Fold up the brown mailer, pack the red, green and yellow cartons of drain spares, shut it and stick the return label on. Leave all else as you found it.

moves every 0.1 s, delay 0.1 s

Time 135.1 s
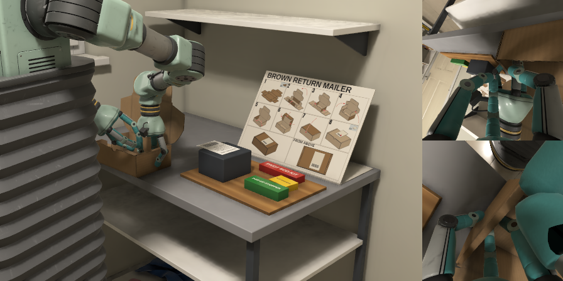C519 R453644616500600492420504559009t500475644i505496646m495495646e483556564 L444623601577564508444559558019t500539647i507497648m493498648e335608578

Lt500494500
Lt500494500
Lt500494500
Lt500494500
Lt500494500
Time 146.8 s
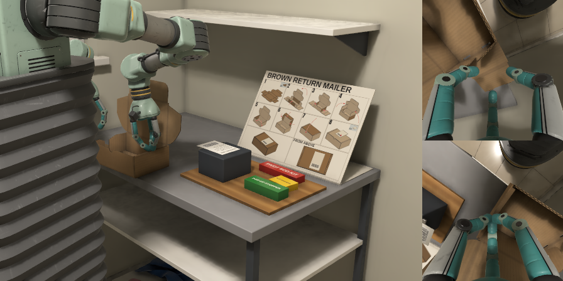C519 R453630613515598491427517566000t500492647i507502646m494503646e486544568 L399624650508600502433507426056t500536647i532482647m469482647e333583618

L496512499
L493520499
L490527500
L491527499501499500500
Rt500503498 L494526496
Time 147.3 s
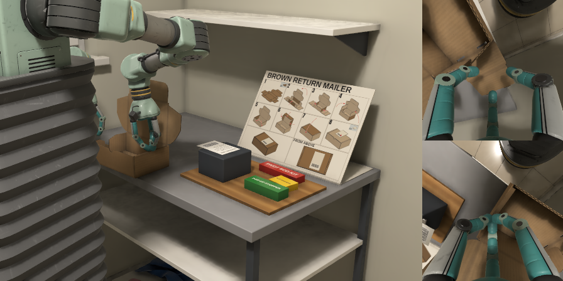C519 R453630613515598491427517566000t500492647i507502646m494503646e486544568 L396631650508600501433506426056t500536647i532482647m469482647e332585615

L502518492e505512487
L511511486
L518504482
L522500479500500500500
Ri495501499 L522499479
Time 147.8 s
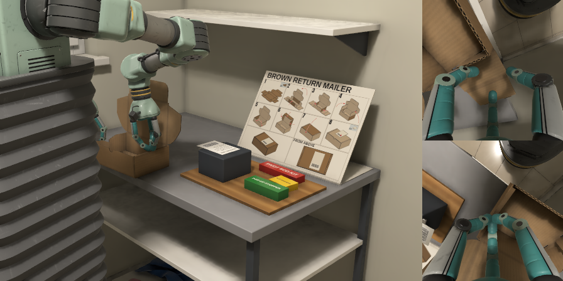C519 R453630613515598491427517566000t500492647i507502646m494503646e486544568 L399638646508600502433507426056t500536647i531482647m469482647e333590610

L521498481
L516499486
Rt500503498 L510499491
hold
hold
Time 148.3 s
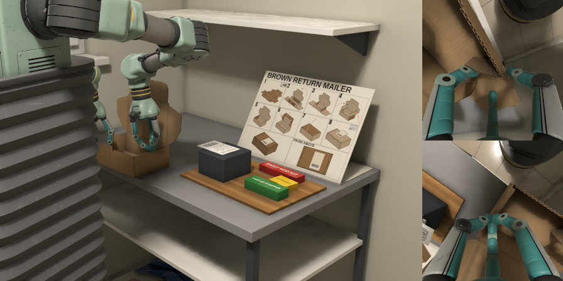C519 R453630613515598491427517566000t500491647i506502646m494503646e486544568 L406638640508600502433507426056t500536647i531482647m469482647e338592609

hold
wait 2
L502498496t500491500i493505500m508504500
L504499494t500488500i489506500m511506500
L506499492t500488500i489506500m511506500
Ri496502498 L506499491t500501500i489507500m511506500
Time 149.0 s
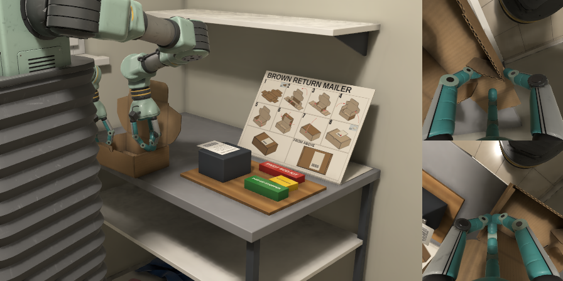C519 R453630613515598491427517566000t500491646i506502646m494503646e486544568 L406638639508600502433507426041t500529647i524485647m476486647e339592608

Ri496502499 L507499490t500497498i497503498m503502498
Rt500503498 L506499490t500493496i494505495m507504495
L505499490t500485496i489507494m511506494
Ri496502499 L504499490t500487496m511506495
Rm504498498 L504498490t500494499i498502500m502501500
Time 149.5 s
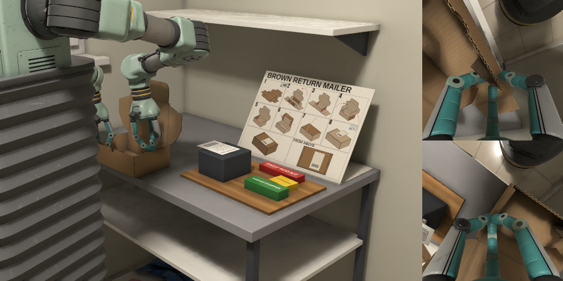C519 R454630613515598491427517566000t500491646i506502645m494502646e486544568 L409638635508600502433507426017t500520645i512492643m488493642e340593607

L504499491t500498500
L503499492t500498500i502500501m497499502
L501499492t500498500i501501501m499500501
Ri497502499 Lm501500500
L500499495t500499500i500502500m502501500
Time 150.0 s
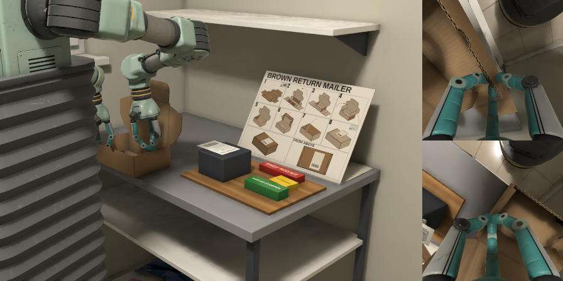C519 R454630613515598491427517566000t500491646i506502645m494502646e486544568 L410638632508600502433507426012t500516644i510492643m489494643e341593606

L500499497t500497500i498503499m503502499
Lt500499500i500502500m501501500
Lt500499500i500502500m501501500
Rm503498499 Lt500498499i498503499m502501499
Lt500497499i497504499m504502499
Lt500496499i497504498m504502498
Lm503502499e506505494
Li498503499e510510486
